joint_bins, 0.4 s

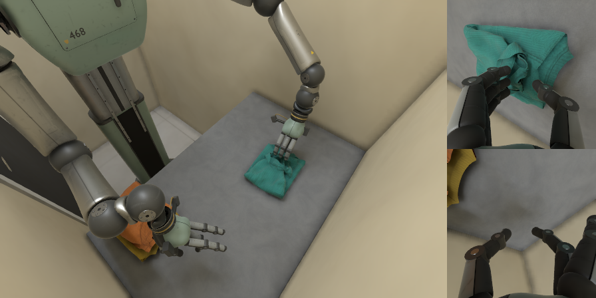R joints 12 2 2 98 -67 -88 14, 562 -186 142, 34 0 -94, 60 77 22, 35, tips 0 -27 145, 23 103 129, 0 26 146, -23 102 129. L joints 61 50 -95 65 -46 18 23, 561 326 62, 9 -43 -90, -10 89 -44, 37, tips 0 28 145, 23 -27 147, 0 -27 147, -23 -27 147. Torso joints 907. Base. Camera 715 -191 785, -39 41 -82, 74 67 -2

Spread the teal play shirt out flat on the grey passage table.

128 128 128 128 128 128 128 71 128 128 128 128 128 128 128 128 128 128 128 128 131 135 127 123 124 136 120 76 128 128 128 128 128 128 128 128 128 128 128 128 128 128 128 128
